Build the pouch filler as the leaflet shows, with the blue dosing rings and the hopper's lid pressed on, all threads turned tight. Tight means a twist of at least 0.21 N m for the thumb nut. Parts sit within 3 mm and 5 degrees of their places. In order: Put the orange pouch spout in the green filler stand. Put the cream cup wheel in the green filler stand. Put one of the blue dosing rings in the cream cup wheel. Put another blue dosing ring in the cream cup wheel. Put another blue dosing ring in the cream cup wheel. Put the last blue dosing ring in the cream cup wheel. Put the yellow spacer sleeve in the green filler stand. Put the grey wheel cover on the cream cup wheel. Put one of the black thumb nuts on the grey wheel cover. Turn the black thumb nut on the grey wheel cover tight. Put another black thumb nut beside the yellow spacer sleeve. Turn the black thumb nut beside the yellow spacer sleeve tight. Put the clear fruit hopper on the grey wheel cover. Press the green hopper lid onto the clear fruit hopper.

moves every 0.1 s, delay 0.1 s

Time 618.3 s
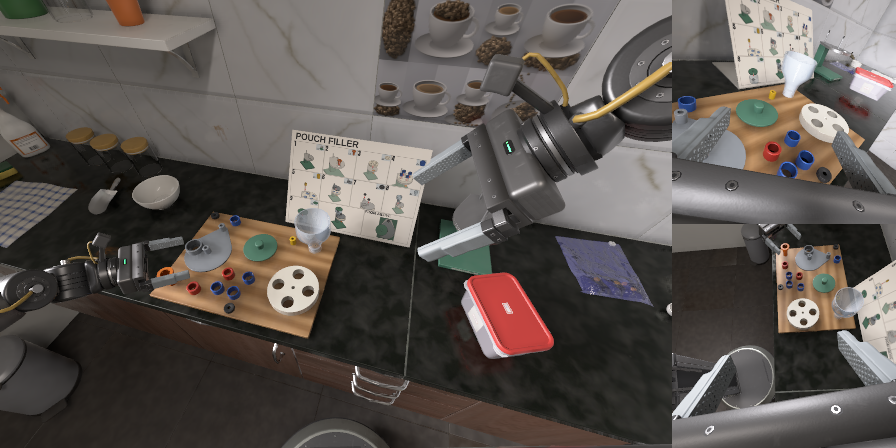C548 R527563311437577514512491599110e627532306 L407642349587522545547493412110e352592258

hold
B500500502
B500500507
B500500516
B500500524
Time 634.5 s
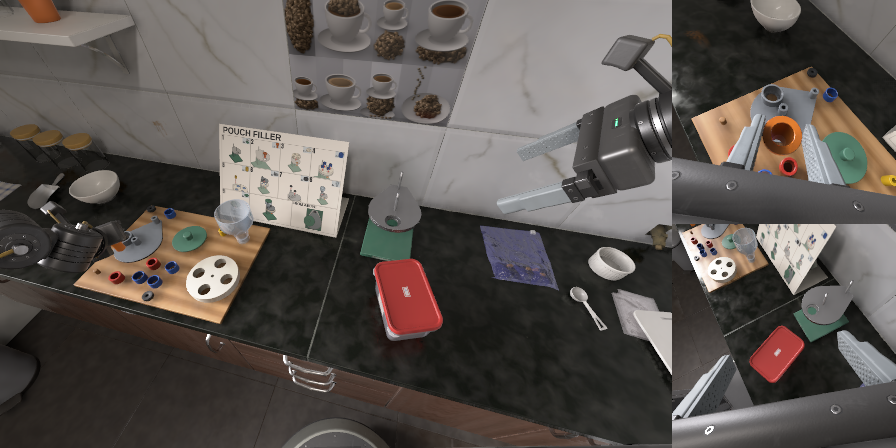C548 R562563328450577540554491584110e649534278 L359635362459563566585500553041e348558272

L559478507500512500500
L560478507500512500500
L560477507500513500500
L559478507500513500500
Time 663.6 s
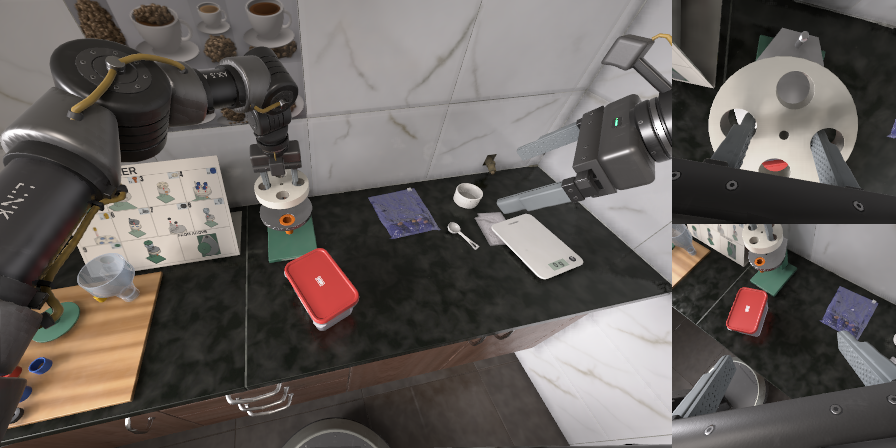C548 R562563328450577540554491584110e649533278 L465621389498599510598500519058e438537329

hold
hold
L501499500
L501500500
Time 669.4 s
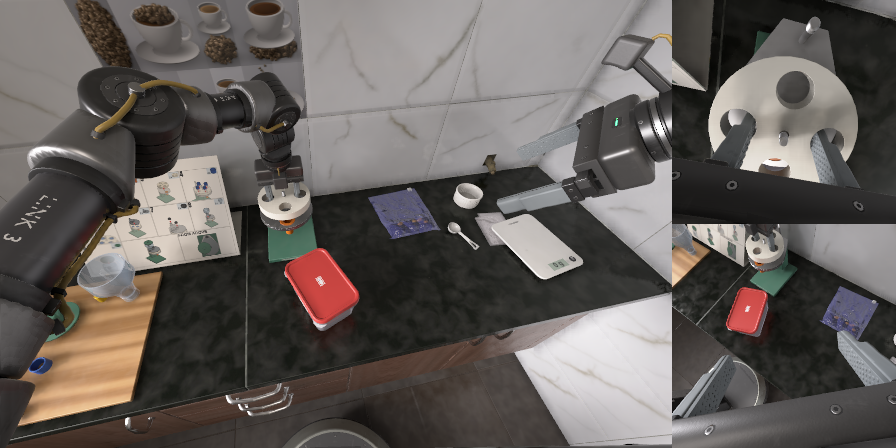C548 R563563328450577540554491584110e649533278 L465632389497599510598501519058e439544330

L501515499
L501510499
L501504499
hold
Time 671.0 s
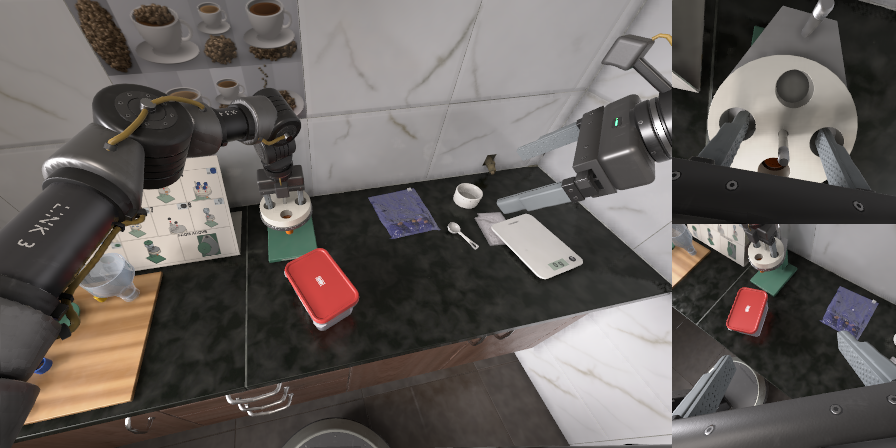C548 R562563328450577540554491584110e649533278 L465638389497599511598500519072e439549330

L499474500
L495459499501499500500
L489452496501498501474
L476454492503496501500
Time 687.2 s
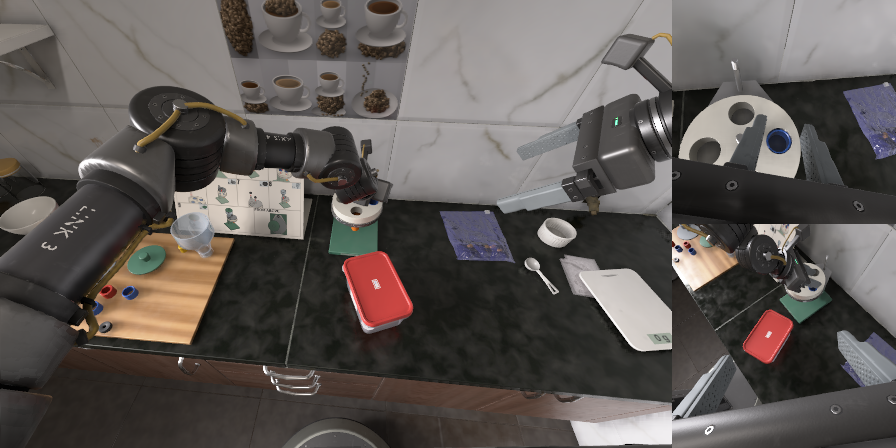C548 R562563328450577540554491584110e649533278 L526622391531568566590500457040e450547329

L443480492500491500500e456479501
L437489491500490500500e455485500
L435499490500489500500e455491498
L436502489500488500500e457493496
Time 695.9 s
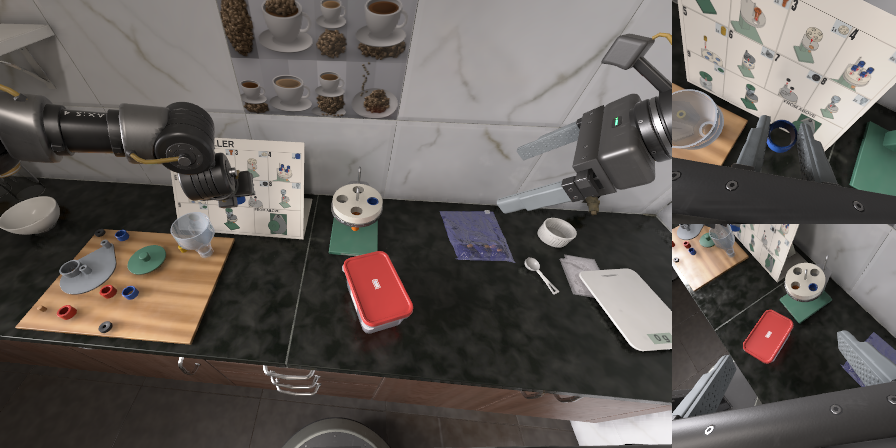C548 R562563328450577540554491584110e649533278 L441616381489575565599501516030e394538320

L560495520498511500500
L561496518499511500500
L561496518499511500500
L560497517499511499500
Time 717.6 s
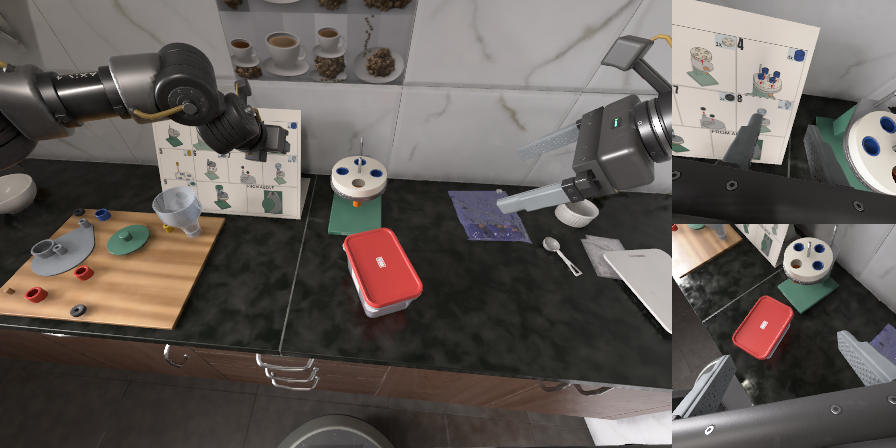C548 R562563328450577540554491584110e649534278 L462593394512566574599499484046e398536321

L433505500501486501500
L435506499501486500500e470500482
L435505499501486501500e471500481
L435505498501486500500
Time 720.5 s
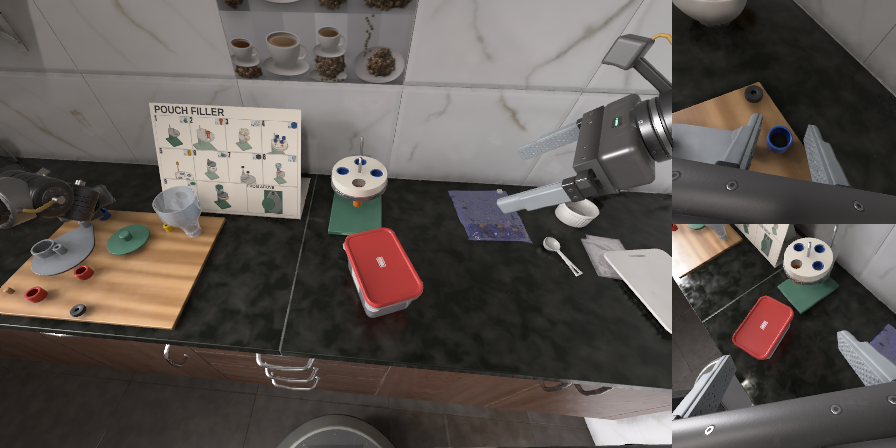C548 R562563328450577540554491584110e649534278 L329636389445560558572500569046e361563293

L497509504
L497515505500499500500
L498518504
L499516502
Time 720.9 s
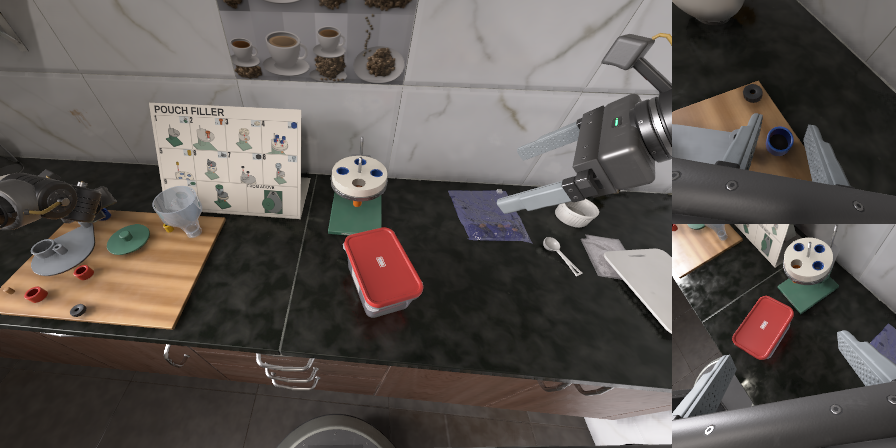C548 R562563328450577540554491584110e649534278 L328639391445560558572500569046e363565295

L499512500
L500506500
hold
L500500499
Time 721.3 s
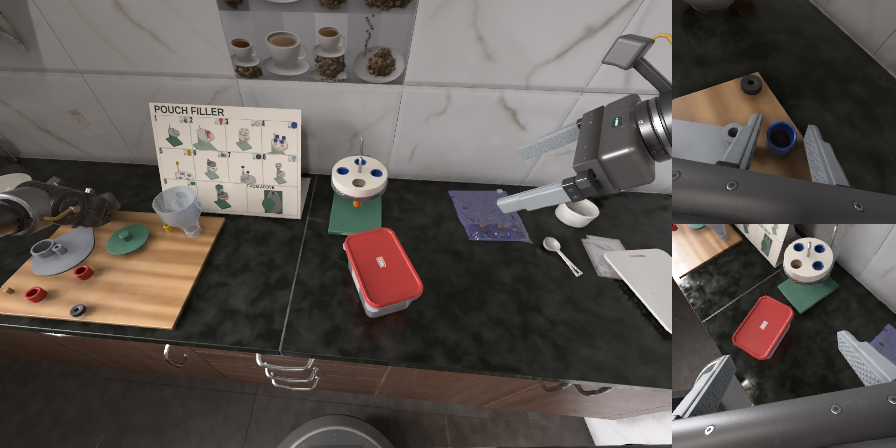C548 R562563328450577540554491584110e649534278 L328644391444560557572500570046e365568297

L500500499500500500460
L500500500500500500460
L500499500500500500460
L500499500500500500468
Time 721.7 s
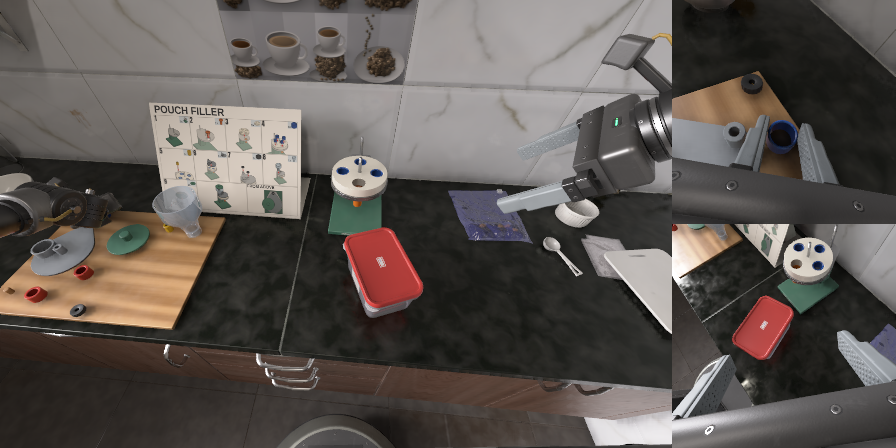C548 R562563328450577540554491584110e649534278 L328644391444560557572500570030e365568296

hold
L500500500
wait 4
L500496500
L501491500
L505482500500501500500
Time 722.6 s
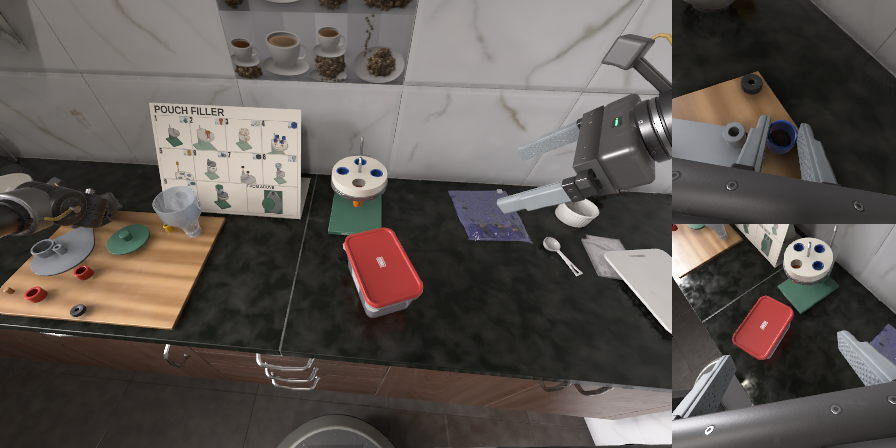C548 R562563328450577540554491584110e649534278 L328644391444560557572500570030e365568296

L511474499500502499500
L522464499499504499500e490475492
L531458499499506499500e490472491
L540455500499508499500e490472491
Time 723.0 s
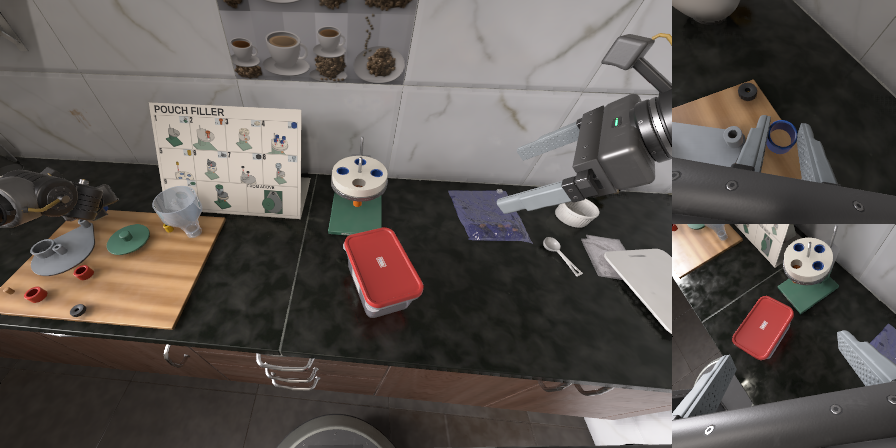C548 R562563328450577540554491584110e649534278 L332635391446561558573500568030e361563294

L544456499499508499500e492476493
L547456499498509499500e496475497
L549458499498509499500
L551460499498510499500
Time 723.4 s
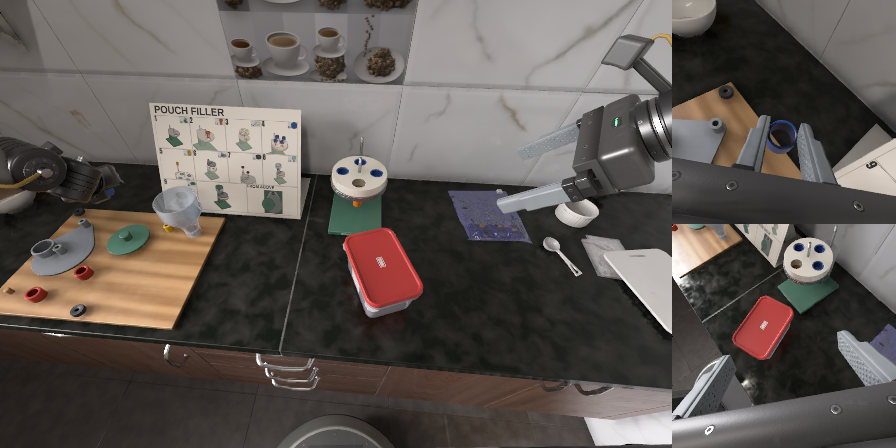C548 R562563328450577540554491584110e649534278 L348619390453562563580500560030e358552291

L554463499498511499500
L557466499498512499500
L559470499498512499500
L560476499498512499500
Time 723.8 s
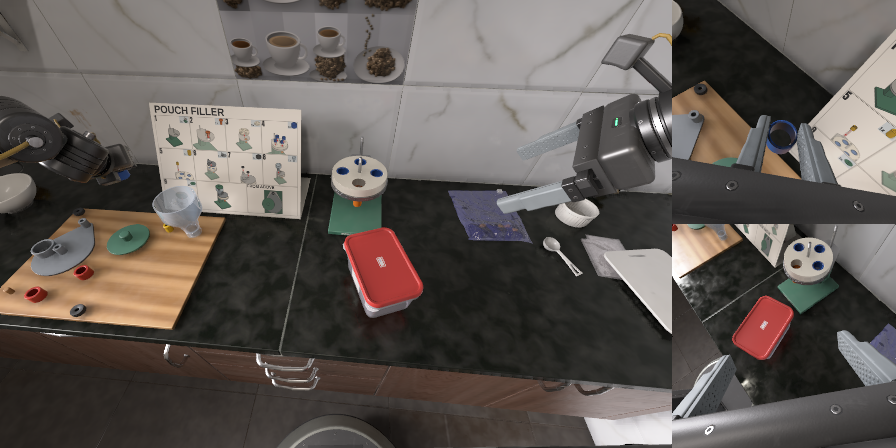C548 R562563328450577540554491584110e649534278 L368604390463564568588500548030e359545292

L563482499498513499500e515485516
L565488498498514499500e517486518
L567492498498515500500
L567494497498515500500
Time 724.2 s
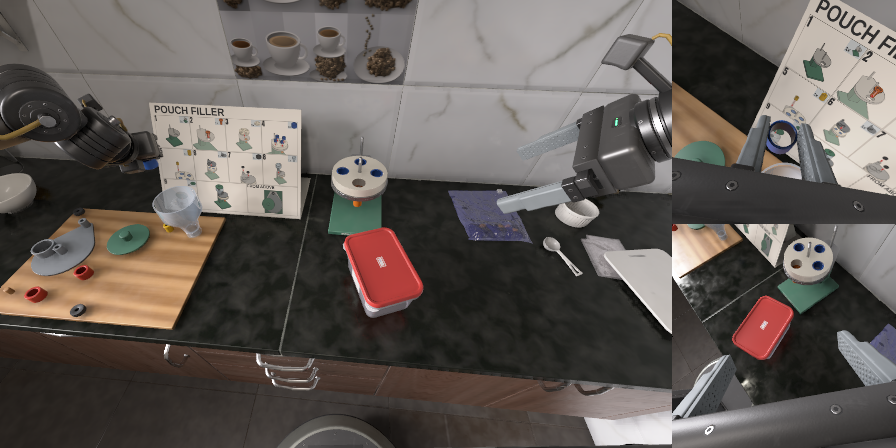C548 R562563328450577540554491584110e649534278 L391596389476565571595500533030e364540297

L566495497498515499500
L566495497497515499500
L565496497497515499500e526491521
L566496497498515500500
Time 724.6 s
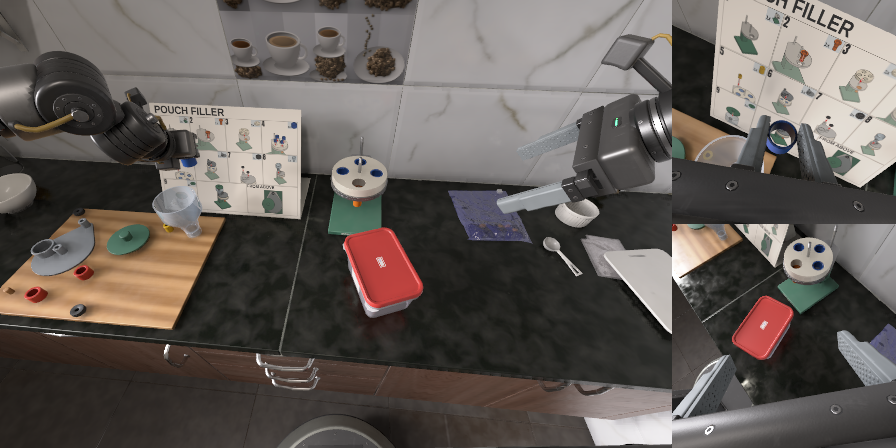C548 R562563328450577540554491584110e649534278 L416594388490567573599500514030e372537305

L566496497498515500500
L567496496498515500500
L566497496498515500500
L566497496498515500500e532495518
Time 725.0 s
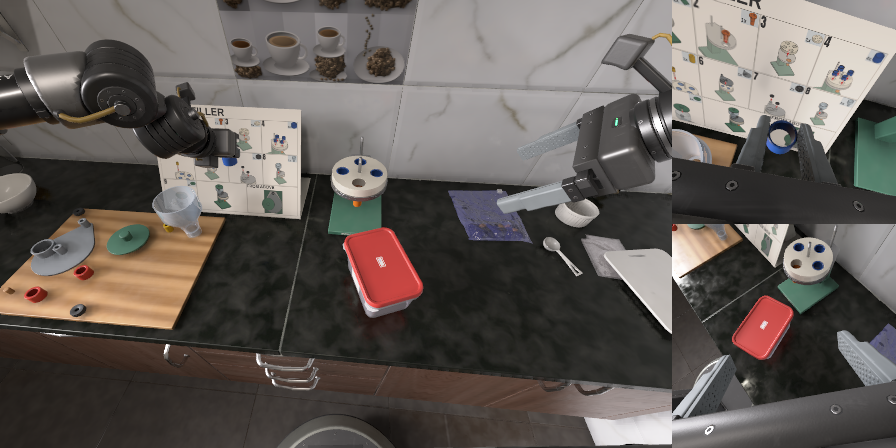C548 R562563328450577540554491584110e649534278 L441593387504570572600500494030e383535313

L565497496498515500500e534494517
L566497496498515500500e537495517
L566498496498515500500e537499516
L566499496498515500500e539499515
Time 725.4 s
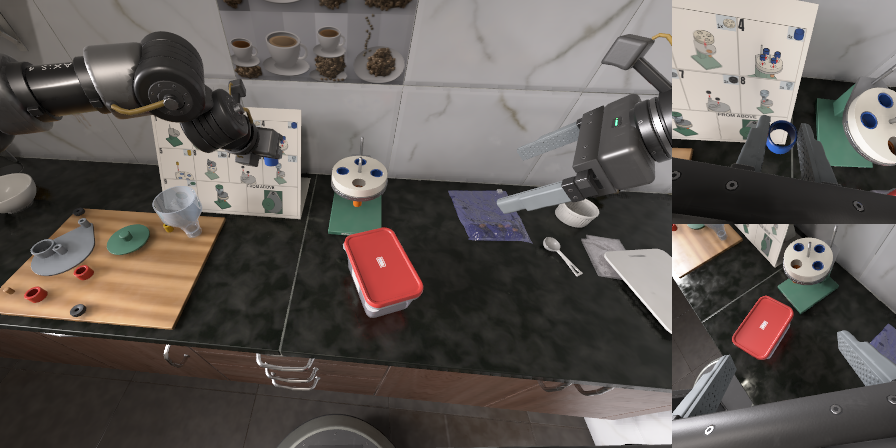C548 R562563328450577540554491584110e649534278 L467592386518572568597500474030e397533320

L565499495498515500500
L565500495498515501500
L564502495498514501500
L562506495499514501500
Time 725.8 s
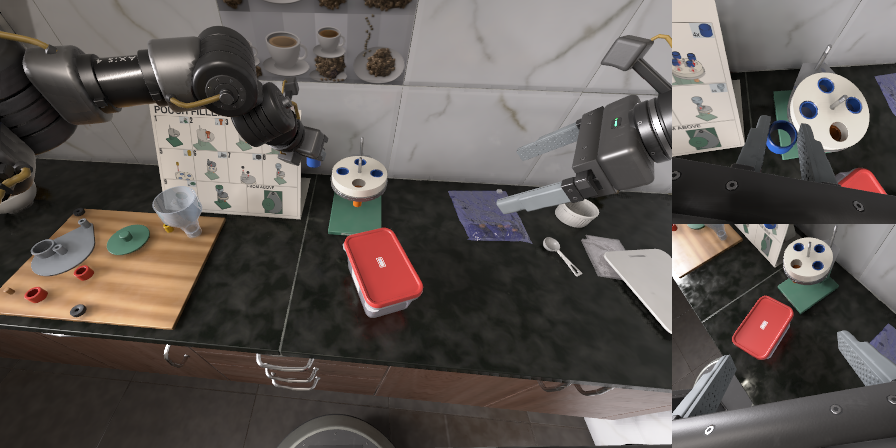C548 R562563328450577540554491584110e649534278 L495592384531574560589500454030e417533326

L557511496499512500500
L540518497499509500500
L523524498500505500500
L508521499
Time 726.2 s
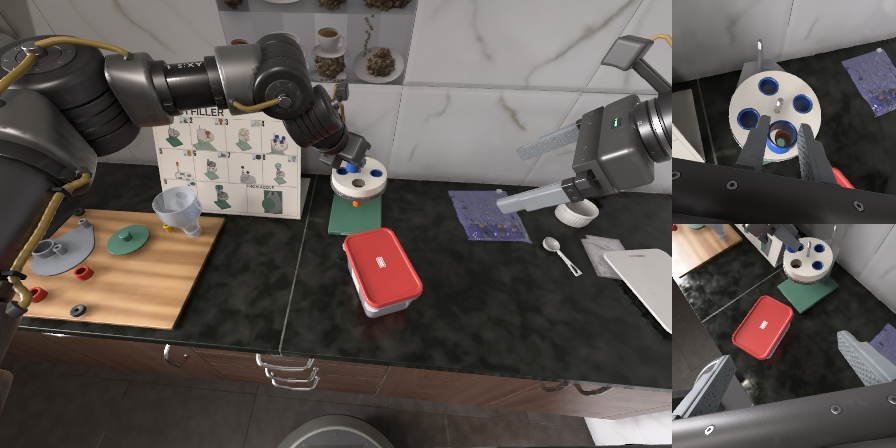C548 R562563328450577540554491584110e649534278 L514597383538575553581500442030e429538329

L502515499
hold
hold
L500500500
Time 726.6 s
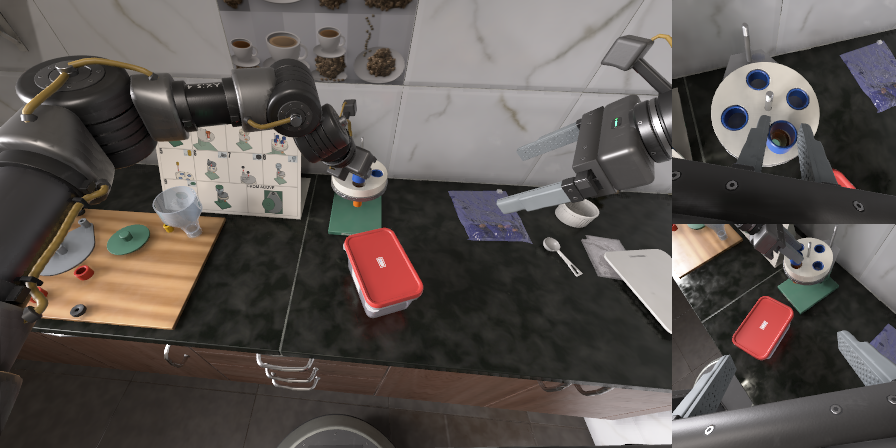C548 R562563328450577540554491584110e649534278 L515602382539575554581500441030e430540329

hold
hold
hold
L500500499
L500502499
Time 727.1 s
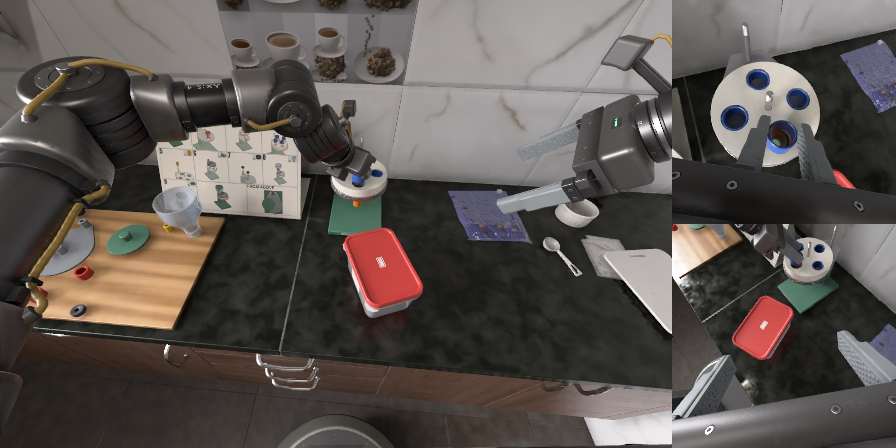C548 R562563328450577540554491584110e649534278 L515602383539575554581500441030e429540329

L500505500
L500507500499500500500
L500506501500500499500
L501503501503500497500
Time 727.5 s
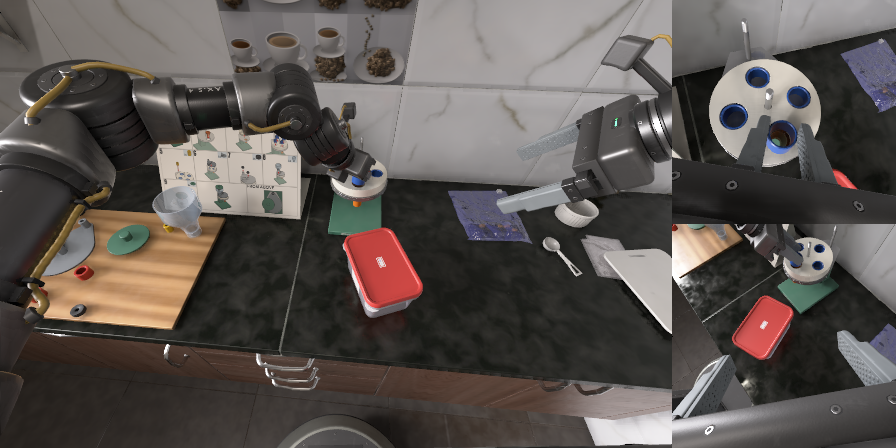C548 R562563328450577540554491584110e649534278 L515604383539575553581500441030e429541329

L500502501507500495500
L499501500510500493500
L498501498511500492500e480512499
L498501498510500493500
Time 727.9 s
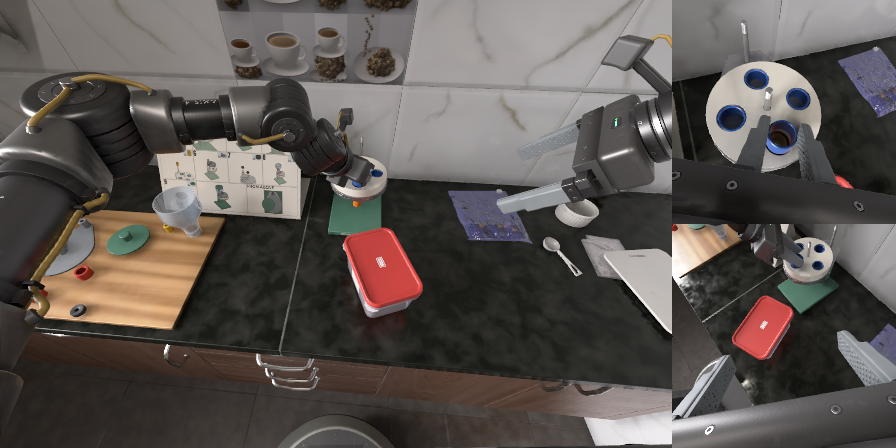C548 R562563328450577540554491584110e649534278 L515605383543569558581500441030e425545329

L498503498
L499505499
L500507499
L500506499
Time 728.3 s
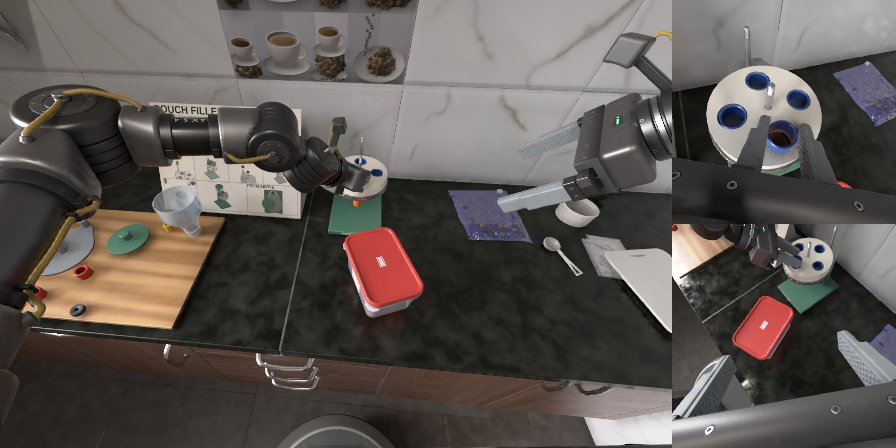C548 R562562328450577540554491584110e649533278 L515605382547561564581500441030e421548329

hold
L499501500
hold
hold
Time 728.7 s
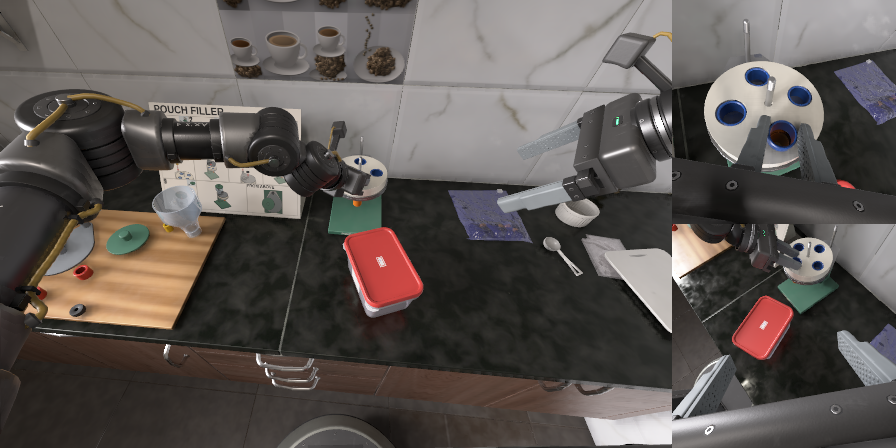C548 R562563328450577540554491584110e649533278 L515607382547561564581500441030e421549329

hold
L500500500500500500510
L500500500500500500508
hold
hold
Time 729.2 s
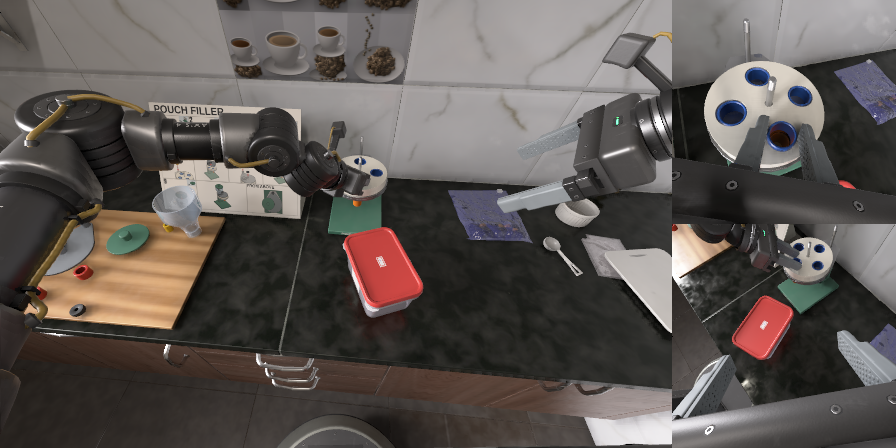C548 R562563328450577540554491584110e649533278 L515607382547561564581500441040e421549329

hold
hold
hold
hold
hold
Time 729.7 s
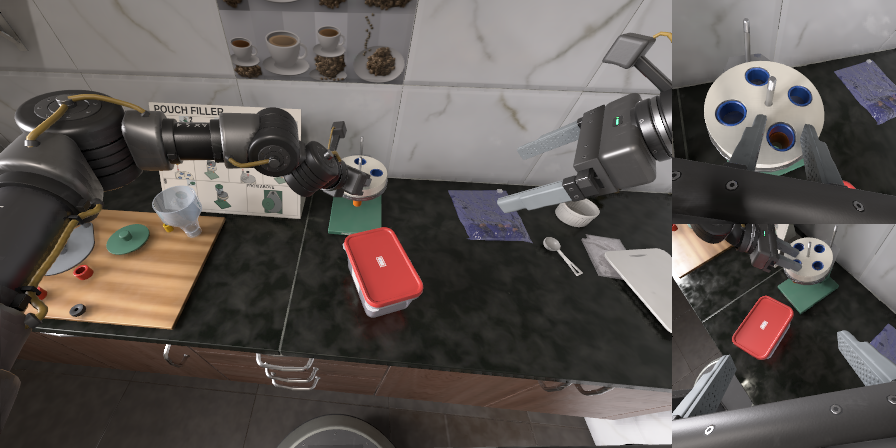C548 R562563328450577540554491584110e649533278 L515607382547561564581500441038e421549329

hold
L500493500
L499485500
L499471500
L495462499500501500496
L478464499
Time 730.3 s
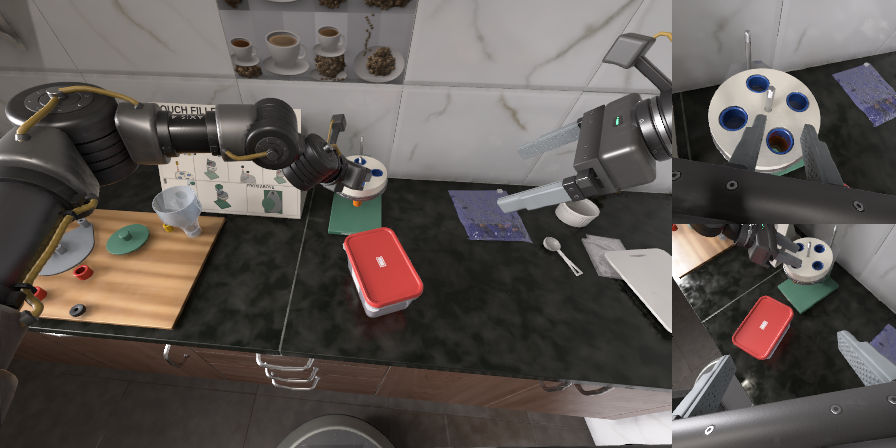C548 R562563328450577540554491584110e649533278 L515602382547561564581500441038e421546329

L458474499499502500500
L444488499499503501500
L439495499499504501500
L439500499499504501500
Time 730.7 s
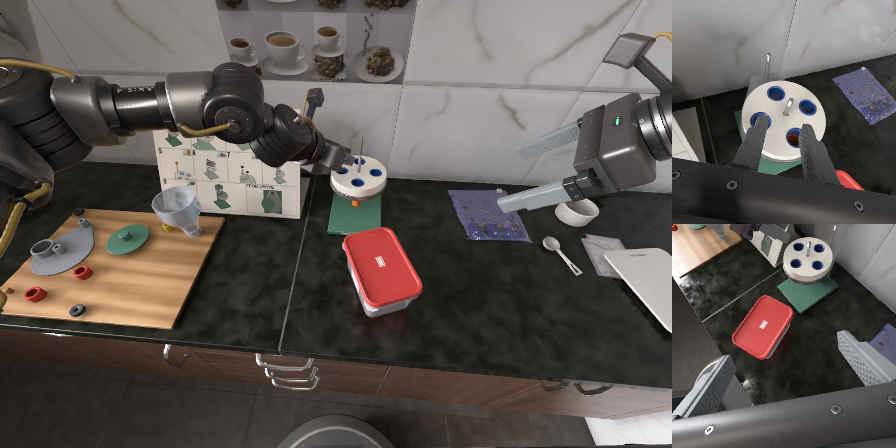C548 R562563328450577540554491584110e649533278 L502591382548561563579500439034e407539325

L440503499e445503475
L441504498499503501500
L440505498498503501500
L440505499
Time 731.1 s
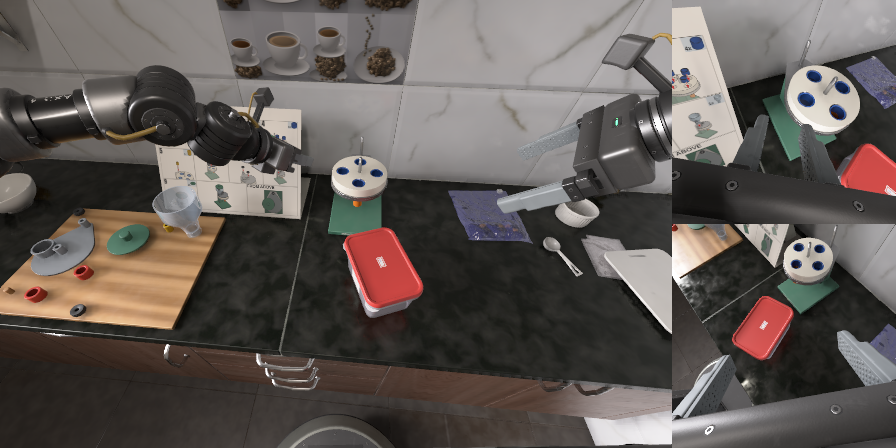C548 R562563328450577540554491584110e649534278 L479592381550563560577501436034e387541316

L439506499499502500500
L439506499499502501500
L440507499499502501500
L441507499499502501500e469504468
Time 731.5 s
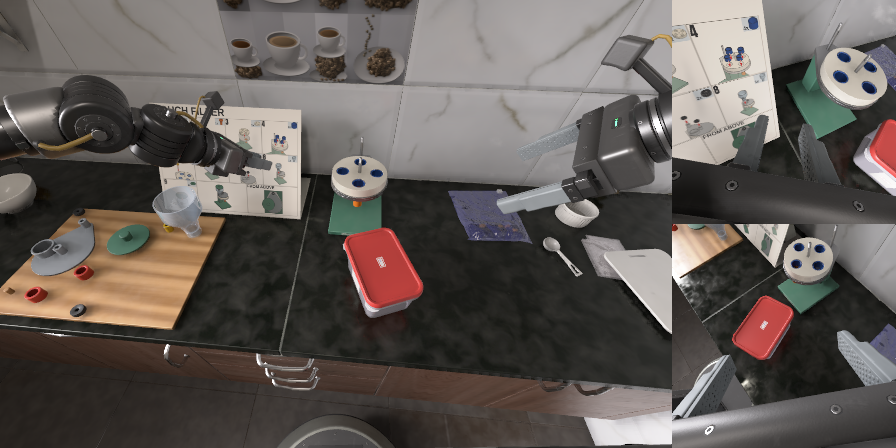C548 R562563328450577540553491584110e649534278 L456594381551564557575500434034e371544304

L441508499499502501500e473502469
L440508499499502501500
L440509499499502501500
L441509499499502501500
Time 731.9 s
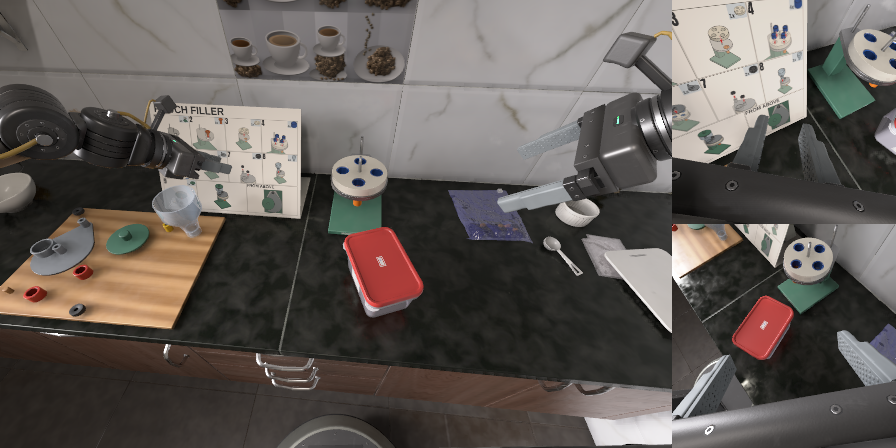C548 R562562328450577540554491584110e649533278 L433597380552565555573500431034e360545292

L441510499499502501500
L442510499499502501500
L441511499499502501500
L441513499499502501500e492500488
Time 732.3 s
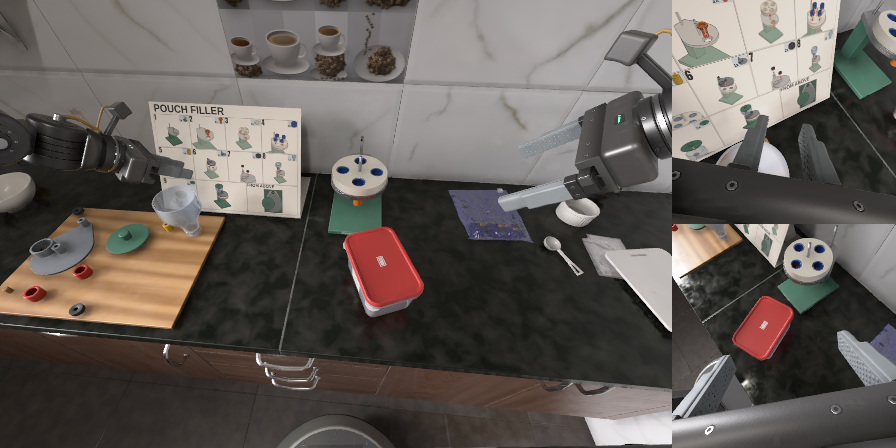C548 R562562328450577540554491584110e649533278 L411600380553566553571500429034e354547284

L442516498499502501500
L445522499499502501500
L451531499499502501500
L463542500
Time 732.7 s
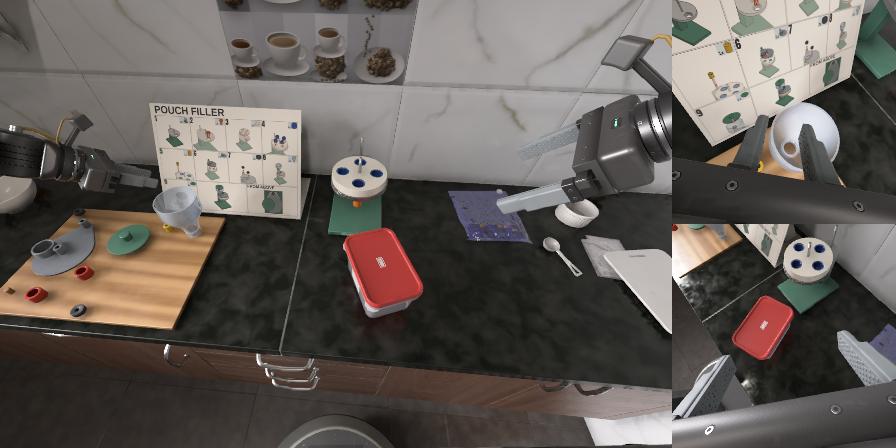C548 R562563328450577540554491584110e649534278 L389607379554568551569500427034e352549280

L476550500499501501500
L487553499
L494549500
L498537500
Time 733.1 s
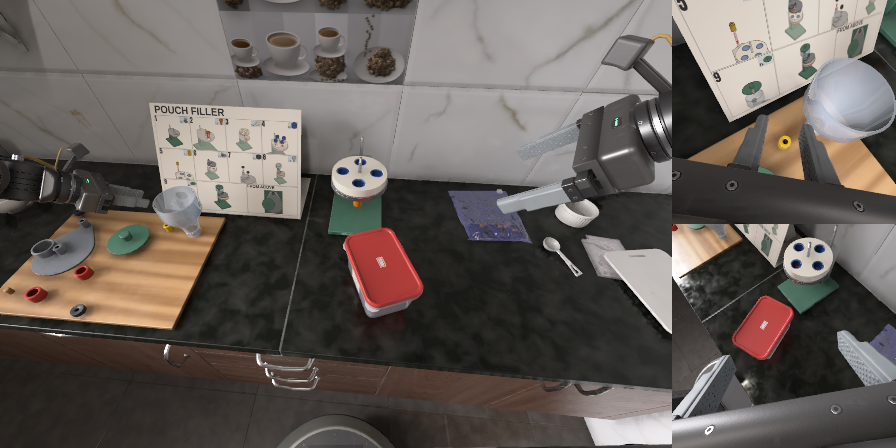C548 R562563328450577540554491584110e649534278 L378624379554569549567500426034e354556284

L499525500
L499512499
hold
L500500500
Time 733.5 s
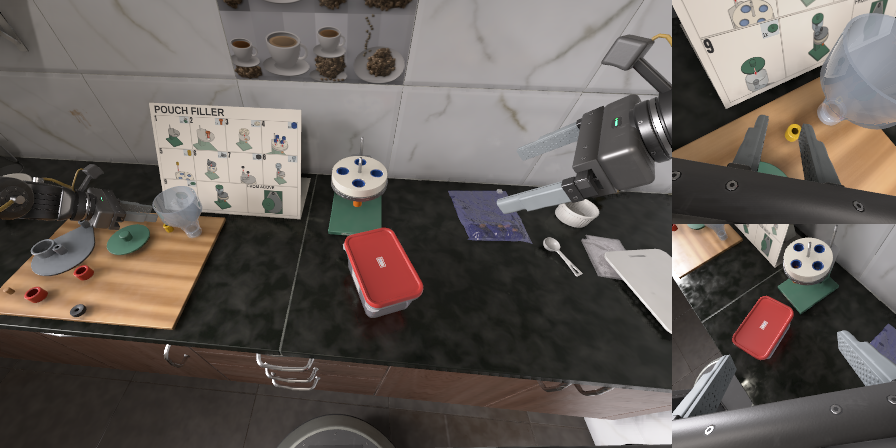C548 R562563328450577540554491584110e649534278 L377636379554569549567500426034e355562285

hold
hold
L504501500
L508503499
L514508498
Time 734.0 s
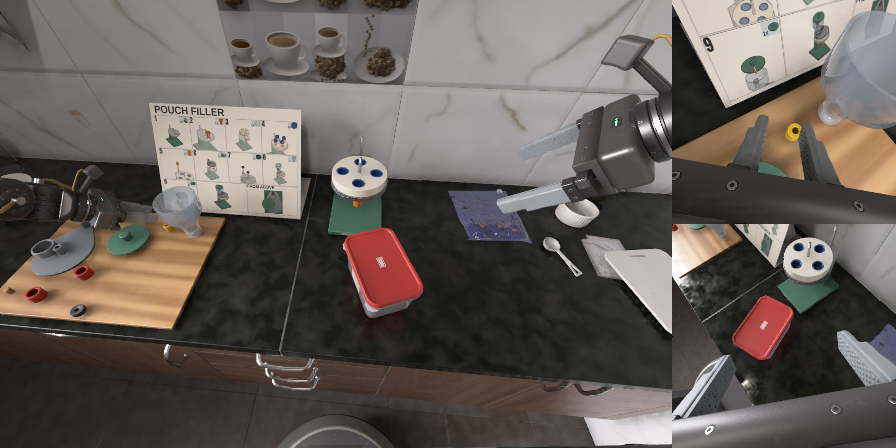C548 R562563328450577540554491584110e649534278 L378636379554569549568500426034e355562285

L517512498
L514516499
L508518500
L503516499
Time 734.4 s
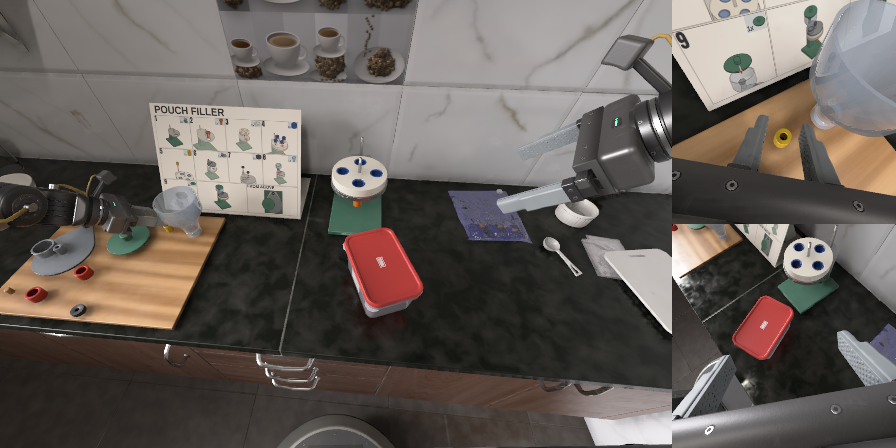C548 R562563328450577540554491584110e649534278 L383640379554569549567500426034e356564286

L501510499
L500505499
hold
hold
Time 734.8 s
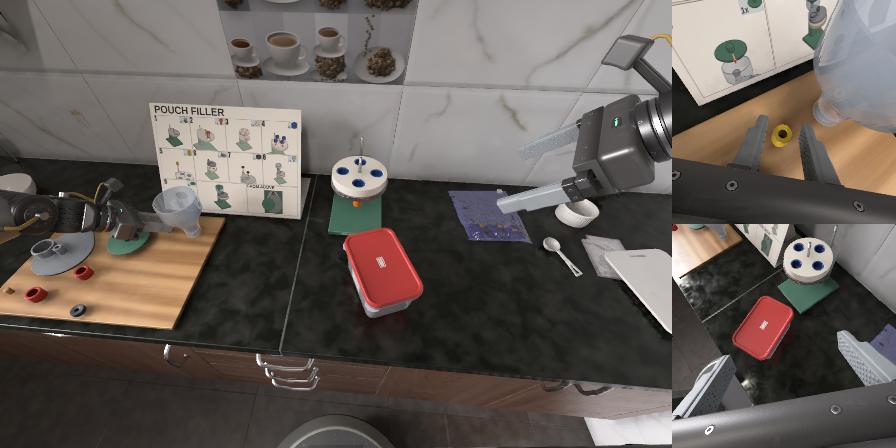C548 R562563328450577540554491584110e649534278 L384645378554569549568500426034e357567286

L500500500500500500466
hold
hold
hold
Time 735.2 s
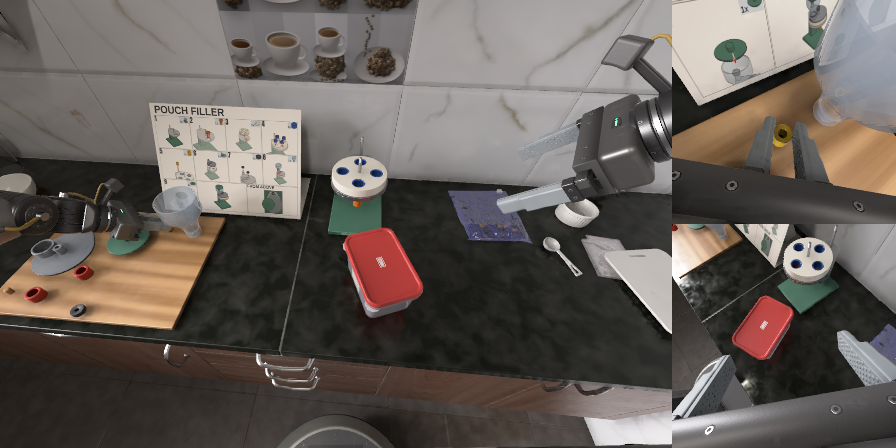C548 R562563328450577540554491584110e649534278 L384645378554569549568500426019e356567286

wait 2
L500496500
L499492501
L491485502
L484478502
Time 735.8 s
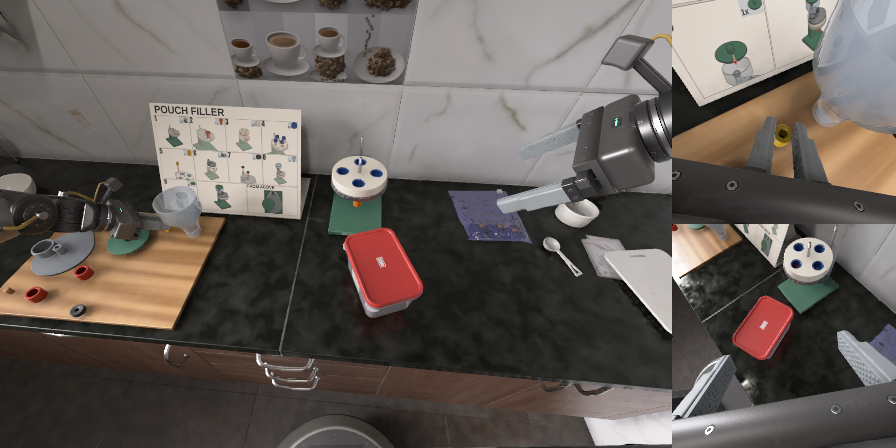C548 R562563328450577540554491584110e649534278 L384644378554569549568500426018e356566286

L482467502
L487456502
L497447502
L506441503
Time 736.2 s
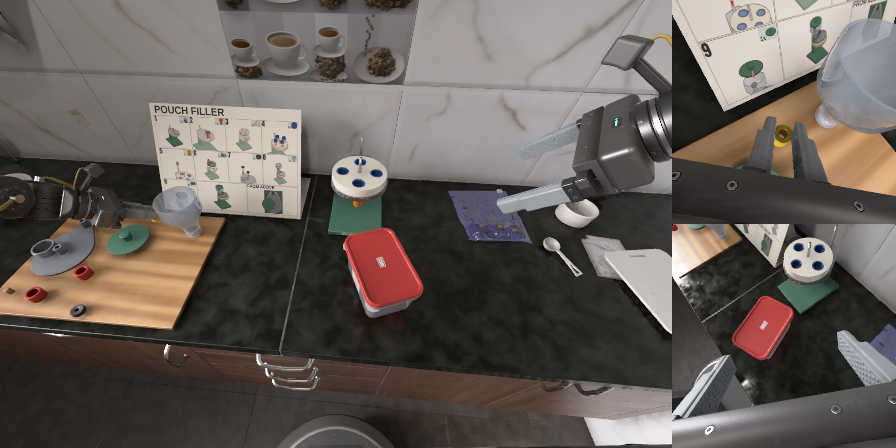C548 R562563328450577540554491584110e649534278 L378632379554569549568500426018e355560285

L516440504500501500500
L524443505
L535453508500502500500
L545464510e507482510
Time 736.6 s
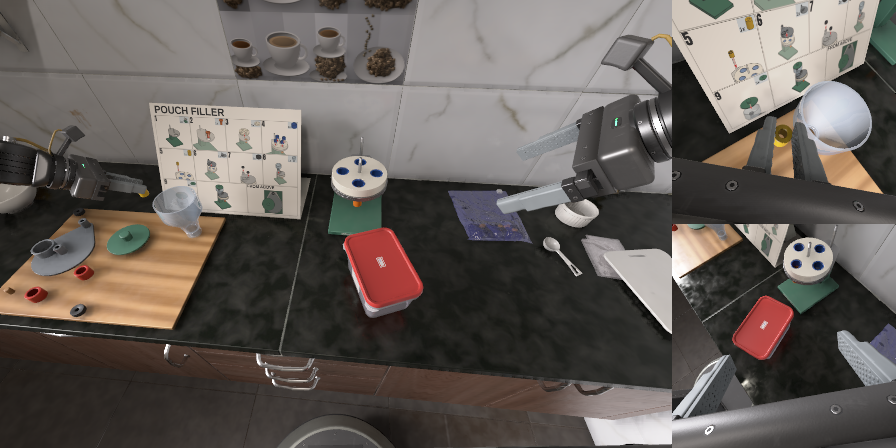C548 R562563328450577540554491584110e649534278 L383610381554568549567500426018e353550283

L554474513500502500500e511485516
L557480513500502500500
L559484513500503500500
L558484513
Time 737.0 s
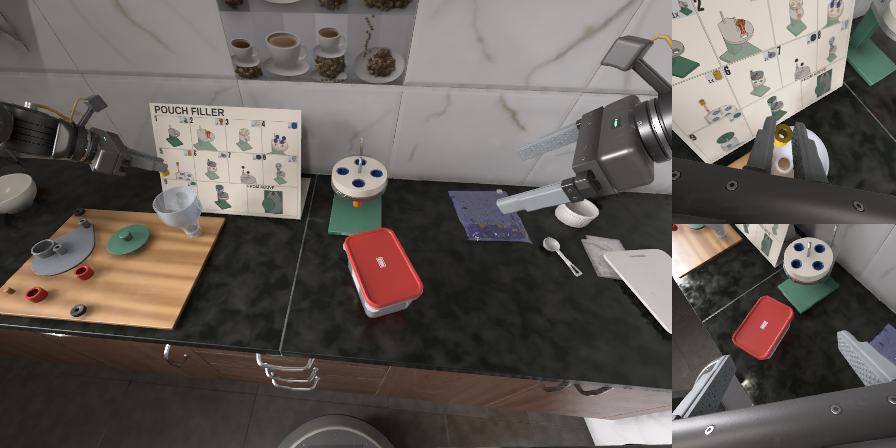C548 R562563328450577540554491584110e649534278 L401599385555569548566500424018e357544288

L558485513500502500500
L559486513500502499500
L560486513500502499500
L560487513500502500500
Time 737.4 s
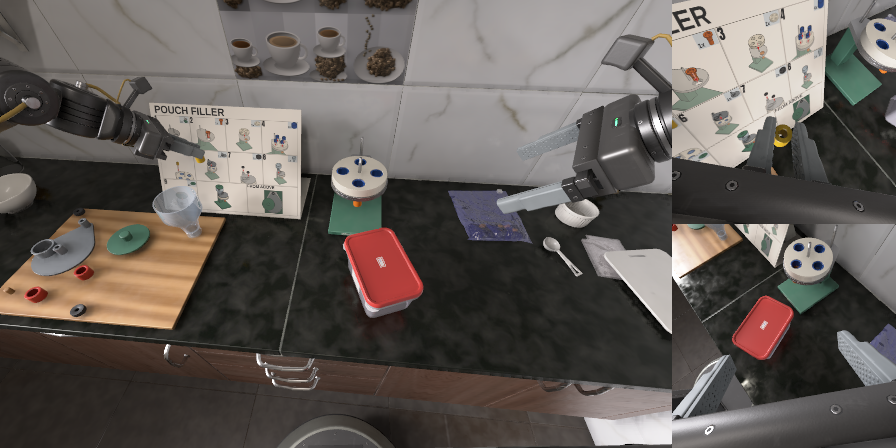C548 R562563328450577540554491584110e649534278 L424593390556569546563500423018e365542298

L559487513500502500500
L559488513500502500500
L560489513500502500500
L560489514e542489527
